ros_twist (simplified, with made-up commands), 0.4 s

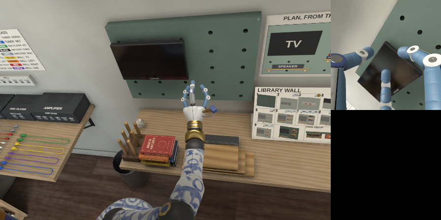R 571 -230 522, 91 9 41, 41 -4 -91, 46, tips 0 -31 147, 27 15 147, -26 15 147. Base. Camera -135 -381 1186, 63 27 -73, 20 -96 -18

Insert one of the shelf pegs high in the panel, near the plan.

twist: {linear: {x: 0.104, y: 0.204, z: -0.028}, angular: {x: -0.67, y: 0.08, z: 0.40}}
gripper: {position: 0.046}
thumb: {thumb_x: 0.000, thumb_y: 0.000, thumb_z: 0.000}
index: {index_x: 0.000, index_y: 0.000, index_z: 0.000}
middle: {middle_x: 0.000, middle_y: 0.000, middle_z: 0.000}
cmd_vel: {linear: {x: 0.000, y: 0.000}, angular: {z: 0.000}}
